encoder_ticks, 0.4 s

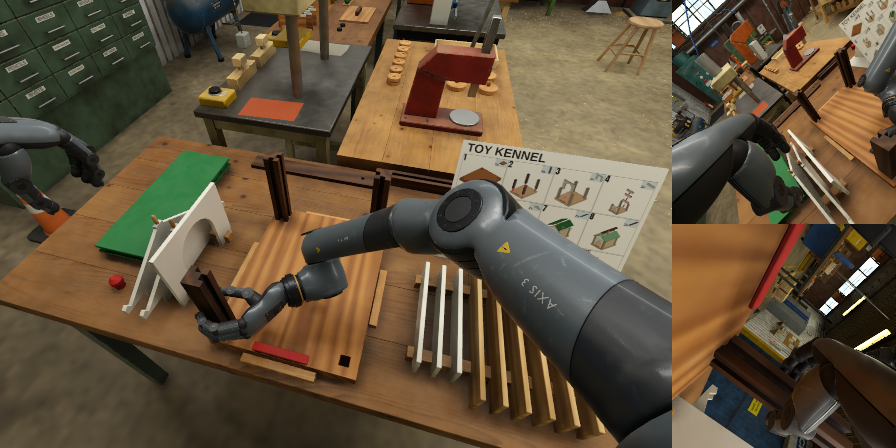R joints 80 7 -121 55 -135 -64 129, 418 231 129, 24 97 -2, -97 24 -3, 49, tips 16 14 123, 26 79 125, 6 79 125, -15 79 121. L joints -9 76 29 125 88 -77 3, 476 385 382, 0 0 -100, -91 42 0, 48, tips 17 -14 123, 26 -79 125, 6 -79 124, -15 -79 121. Torso joints 769. Base. Head 0 49. Camera 128 0 701, 66 0 -75, 0 -100 0
2960,2124,671,2670,516,1324,3515,49,16,14,123,26,79,125,6,79,125,-15,79,121,1941,2917,2381,3471,3052,1173,2081,48,17,-14,123,26,-79,125,6,-79,124,-15,-79,121,769,0,0,2048,2049,2601

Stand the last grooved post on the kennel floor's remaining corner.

2965,2147,666,2702,519,1325,3500,48,16,15,123,27,80,125,6,80,125,-16,80,121,1941,2918,2381,3472,3052,1174,2083,48,17,-14,123,27,-80,124,6,-79,124,-16,-79,121,769,0,0,2048,2048,2601
